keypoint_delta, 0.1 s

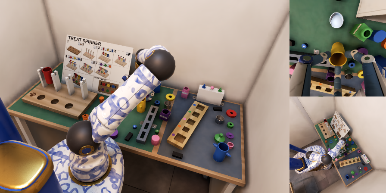R 18 749 845, 0 100 0, 62 0 78, 41, tips 0 -28 145, 25 14 146, -25 14 145. Base. Camera 838, 3 66 75, 100 -5 0

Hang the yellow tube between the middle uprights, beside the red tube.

R497480501510500511491501487t500524489i469482481m530483483 B500500500
